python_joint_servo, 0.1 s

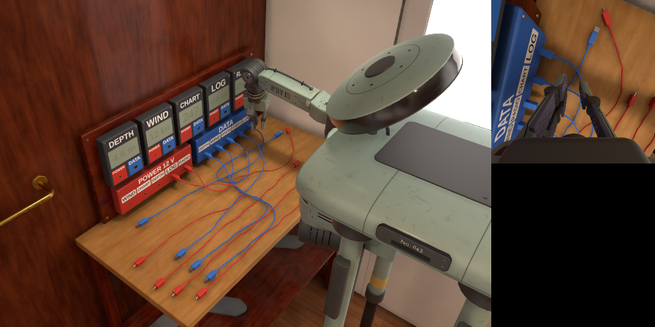R joints 72 100 -87 70 86 -91 69, 745 -421 912, 8 -23 -97, -94 -33 0, 20. Torso joints 621. Base. Camera -122 740 1832, 50 -62 -61, -78 -63 0
arm.servo_j([1.253, 1.754, -1.521, 1.223, 1.500, -1.595, 1.197])
arm.gripper.move(0.020)
torso.move(0.621)
base.move(0.000, 0.000, 0.000)

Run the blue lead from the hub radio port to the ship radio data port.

arm.servo_j([1.204, 1.748, -1.556, 1.028, 1.477, -1.602, 1.272])
